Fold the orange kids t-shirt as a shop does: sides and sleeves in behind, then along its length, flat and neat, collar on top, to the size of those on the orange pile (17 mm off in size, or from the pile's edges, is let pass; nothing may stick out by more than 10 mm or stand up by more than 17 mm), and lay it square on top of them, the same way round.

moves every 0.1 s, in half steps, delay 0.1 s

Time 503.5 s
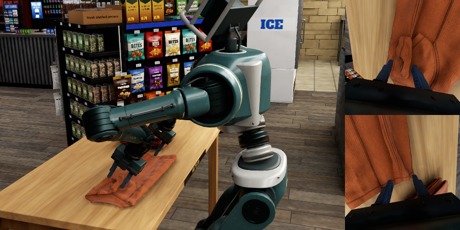C517 R471660660450585517421447531050e531584712 L446660584450585516579553470050e451582511

R503482498496504491500 L506482498500494490500
R503482498496504491500 L503482498500492490500
R504482499494506492500 L503484498502492489500
R506486498492508493500 L503488500502492489500
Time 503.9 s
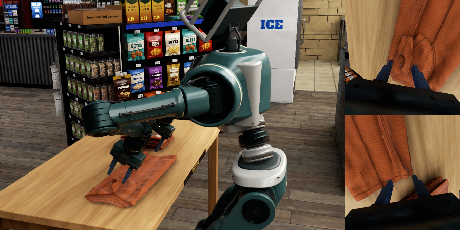C517 R472656660456589514419454535050e532581712 L447656584455588514585547474050e451578511

R508488497492510493500 L500492500500490487500
R506490498492512493500 L498494501502486486500
R506490498492514493500 L497494502502484486500
R508490497492518493500 L495494504504482485500
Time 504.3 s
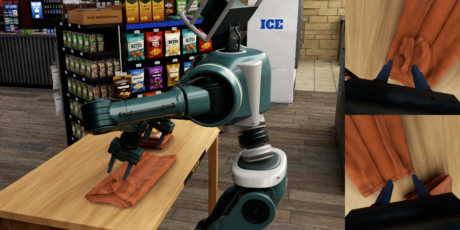C517 R474653659462592512420461545050e532579713 L447654584464592512591538483050e451576510

R509490496490520493500 L495496504504480485495
R509490496488522494500 L494496505504476485500
R510492497489526496500 L494496505504474485495
R510494497489528496500 L492496506504474485500
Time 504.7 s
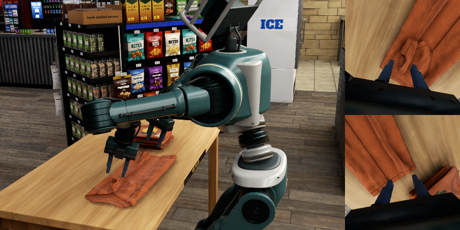C517 R475651659467594510425467558050e533579713 L446653585472596509596529497045e451576510

R511494494488530494500 L492498506502472483495
R511494494488530494500 L490498507501470484500
R512494496489532496500e500496500 L490498507501470484495
R514496495490532497500 L490498507501470484500
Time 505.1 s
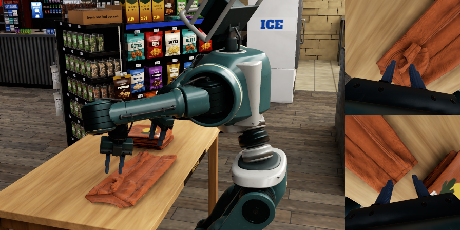C517 R478649657473596509442477578050e533579713 L444653586483598505596515521031e450577511

R512498493490530497500 L489498506499472486500
R512500493489528496500 L489500506498472484500
R514500495491526494500 L490500507496472485500
R515500494494526495500 L492502506498472487500
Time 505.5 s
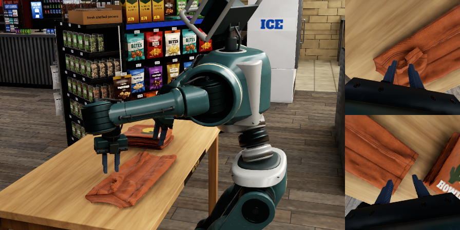C517 R481649656478597507461485591050e534579713 L442652588495600502590504543030e450578514

R514500492492526496500 L490502507498474487500
R513500490492526496500 L490504507496474488500
R512500493495528496500 L490504507494474489500e496498521
R514500492495526496500 L489504506494474489500
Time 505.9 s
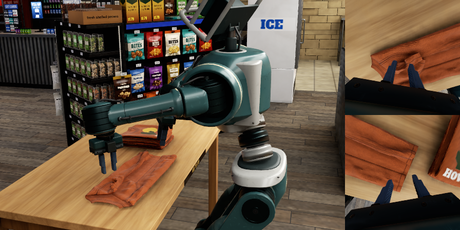C517 R484649654482598506480491598050e534581713 L440653589504600499580497561030e449580517

R513500490495524496500 L489504506494476489500
R513500490495524496500e497500500 L490504507493476488500
R513500490495524496500e497500500 L490504507494476489500
R513500490495522496500e496500498 L490506507494478492500
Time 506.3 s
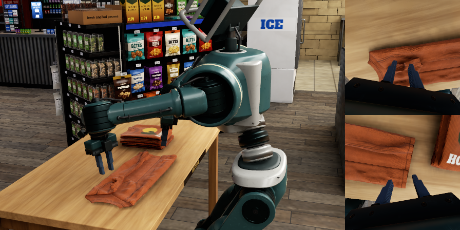C517 R487649652485599505500495600050e533582713 L437654591514599496566494575030e448580522

R513500490496522498500 L490506507494480492500
R511500492496522498500 L490506507493480490500
R511500492496520498500 L492506506492480493500
R511500492496518498500 L491506504494482495500
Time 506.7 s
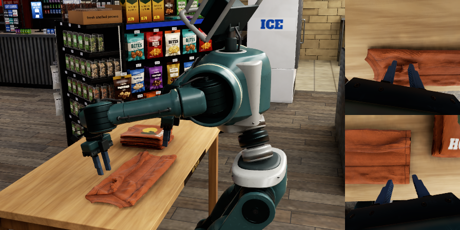C517 R490649650487599504517498599050e533582713 L435655592521597493553494585030e448582527

R511500492496516498500 L491506504495484494500
R510500493499516498500 L492506506495484494500
R508500494499516498500 L492506506494486495500
R508500494497514500500 L494506505494488495500
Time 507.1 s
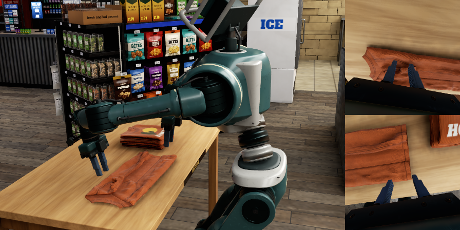C517 R492649648489599504529500596050e533584712 L433657593527596492541496591030e448583531

R508500494499510498500 L495504504495490496500
R505500496499506498500
L499502498499498498500
hold
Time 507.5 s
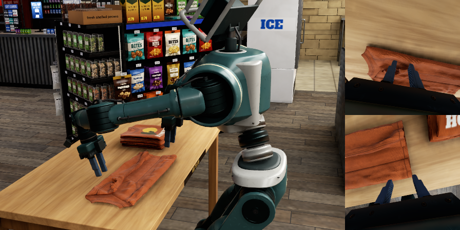C517 R493649647490599503536501593050e532584712 L432657594529595491536498593030e449584534

L500500500
L500500500501500502506
L500502500501500504500
L500504500500502507500
